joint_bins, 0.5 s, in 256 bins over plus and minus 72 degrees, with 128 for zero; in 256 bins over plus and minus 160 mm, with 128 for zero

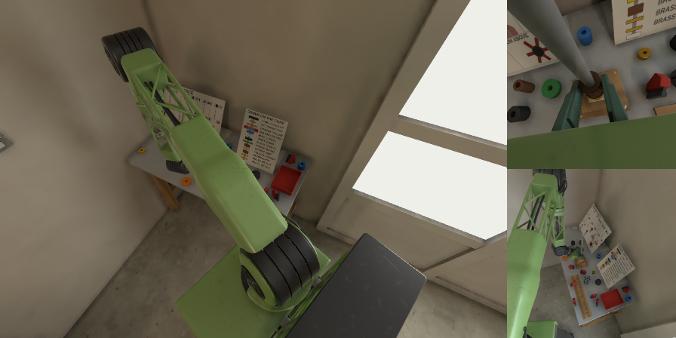R joints 7 71 121 -122 54 13, 723 -246 96, 21 -71 -67, -96 -29 0, 32. Torso joints 873. Base. Camera -7 143 1066, 43 -42 -80, -70 -71 0

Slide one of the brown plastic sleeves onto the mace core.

128 128 128 128 128 128 110 128 128 128 128
